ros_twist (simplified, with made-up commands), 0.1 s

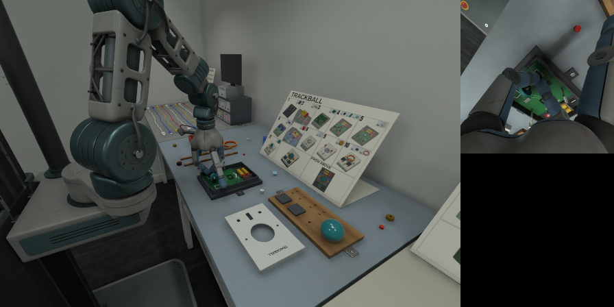R 381 34 847, 0 0 -100, 100 2 0, 0, tips 0 -7 156, 119 0 142, 0 9 156, -116 0 145. Base. Camera 185 -572 1224, 37 81 -45, 90 -43 -2

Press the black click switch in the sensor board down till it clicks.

twist: {linear: {x: -0.039, y: 0.098, z: 0.059}, angular: {x: 0.00, y: -0.01, z: 0.36}}
gripper: {position: 0.025}
thumb: {thumb_x: 0.000, thumb_y: -0.020, thumb_z: 0.001}
index: {index_x: 0.000, index_y: 0.000, index_z: 0.000}
middle: {middle_x: 0.000, middle_y: 0.021, middle_z: 0.000}
ring: {ring_x: -0.004, ring_y: 0.000, ring_z: -0.009}
cmd_vel: {linear: {x: 0.000, y: 0.000}, angular: {z: 0.00}}
